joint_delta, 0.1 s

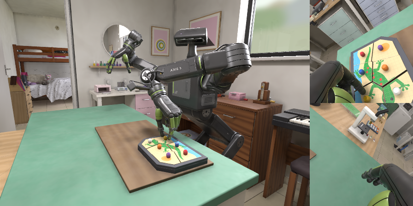R joints 123 46 -79 114 -90 99 -112, 418 -157 1053, 0 0 -100, 100 0 0, 96, tips 15 -12 123, 21 106 124, 4 106 125, -13 107 122, -28 104 102. L joints 118 47 -121 106 88 -109 152, 438 334 848, 1 1 -100, 19 -98 -1, 9, tips 15 -29 124, 15 -61 126, 7 -44 66, -10 -41 59, -21 -40 54. Torso joints 249. Camera 777 807 1083, -51 -83 -20, -85 52 1

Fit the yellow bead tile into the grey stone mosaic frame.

L512501507497508486491507t500504500i499493500m500500502r500502503l500500502
